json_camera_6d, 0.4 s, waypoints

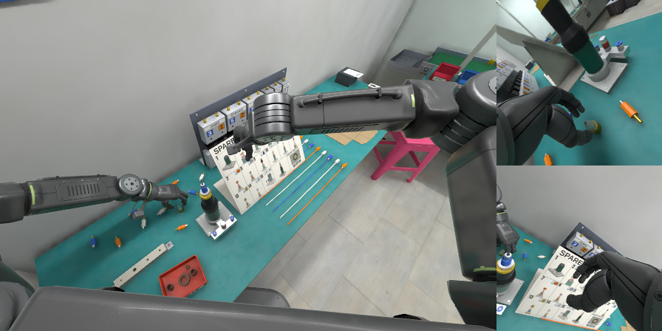R -10 -35 501, 0 61 79, -44 -71 55, 28, tips 12 19 104, 20 59 105, 6 60 105, -8 34 56, -18 33 50. L -270 149 702, 0 62 79, -90 34 -27, 30, tips 12 -18 104, 19 -61 105, 5 -61 105, -8 -33 56, -18 -33 50. Base. Head 4 52. Camera 700, 0 -61 -79
{"right": {"position": [-0.010, -0.035, 0.501], "rotation": [-0.900, 0.345, -0.266, -0.436, -0.710, 0.553], "gripper": 0.028, "thumb": [0.012, 0.019, 0.104], "index": [0.020, 0.059, 0.105], "middle": [0.006, 0.060, 0.105], "ring": [-0.008, 0.034, 0.056], "little": [-0.018, 0.033, 0.050]}, "left": {"position": [-0.270, 0.149, 0.702], "rotation": [0.434, 0.709, -0.555, -0.901, 0.343, -0.266], "gripper": 0.030, "thumb": [0.012, -0.018, 0.104], "index": [0.019, -0.061, 0.105], "middle": [0.005, -0.061, 0.105], "ring": [-0.008, -0.033, 0.056], "little": [-0.018, -0.033, 0.050]}, "base": [0.000, 0.000, 0.000], "head": [0.076, 0.908]}

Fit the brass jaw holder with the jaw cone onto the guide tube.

{"right": {"position": [-0.011, -0.035, 0.502], "rotation": [-0.900, 0.346, -0.267, -0.437, -0.709, 0.554], "gripper": 0.028, "thumb": [0.012, 0.020, 0.104], "index": [0.020, 0.059, 0.105], "middle": [0.006, 0.060, 0.105], "ring": [-0.009, 0.034, 0.055], "little": [-0.018, 0.033, 0.050]}, "left": {"position": [-0.270, 0.172, 0.731], "rotation": [0.435, 0.710, -0.554, -0.901, 0.344, -0.266], "gripper": 0.031, "thumb": [0.012, -0.018, 0.104], "index": [0.019, -0.061, 0.105], "middle": [0.005, -0.061, 0.105], "ring": [-0.009, -0.034, 0.055], "little": [-0.018, -0.033, 0.050]}, "base": [0.000, 0.000, 0.000], "head": [0.077, 0.907]}
